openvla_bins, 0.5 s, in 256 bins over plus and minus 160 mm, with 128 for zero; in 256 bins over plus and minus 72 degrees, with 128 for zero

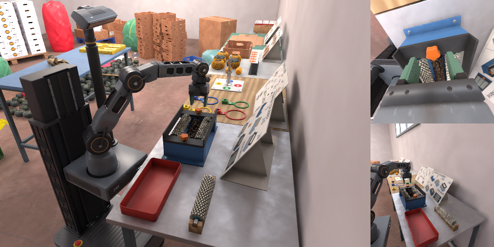R 70 -109 1366, 1 86 51, 95 15 -27, 60. Base. Camera 757, -1 -86 -51

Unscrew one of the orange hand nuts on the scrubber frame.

128 158 145 128 126 127 125 128 128 128
